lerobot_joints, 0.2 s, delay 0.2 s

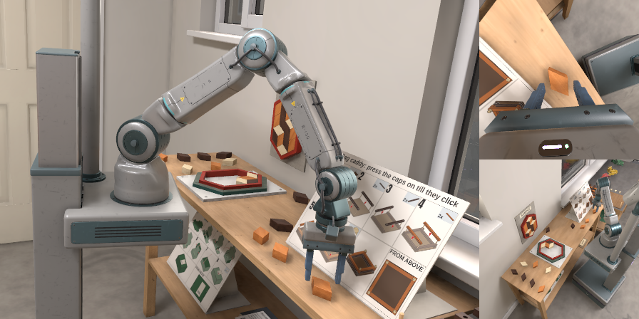R joints 26 45 -23 102 26 39 46, 443 -352 44, 1 0 -100, -94 33 -1, 57. Torso joints 482. Base. Camera -51 -1260 585, 28 92 -27, 96 -26 9
{"j1.pos": 26.0, "j2.pos": 44.6, "j3.pos": -22.7, "j4.pos": 101.8, "j5.pos": 26.3, "j6.pos": 38.7, "j7.pos": 45.8, "grip.pos": 52, "t1.pos": 482.2, "forward.pos": 0.0, "left.pos": 0.0, "turn_left.pos": 0.0}

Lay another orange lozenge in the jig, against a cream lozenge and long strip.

{"j1.pos": 26.4, "j2.pos": 45.6, "j3.pos": -22.1, "j4.pos": 101.8, "j5.pos": 26.6, "j6.pos": 37.7, "j7.pos": 45.2, "grip.pos": 52, "t1.pos": 482.2, "forward.pos": 0.0, "left.pos": 0.0, "turn_left.pos": 0.0}
